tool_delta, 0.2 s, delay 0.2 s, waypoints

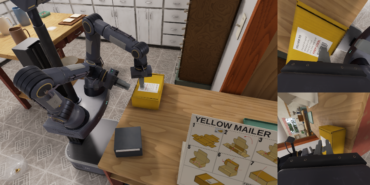R -90 580 641, 88 44 -19, -42 90 11, 12. L -14 621 694, 0 100 0, -100 0 -10, 0. Base. Camera 710, -4 70 71, 100 5 0

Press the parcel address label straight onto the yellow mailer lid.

R525487494486500500540 L493499476500500500540 B500499500
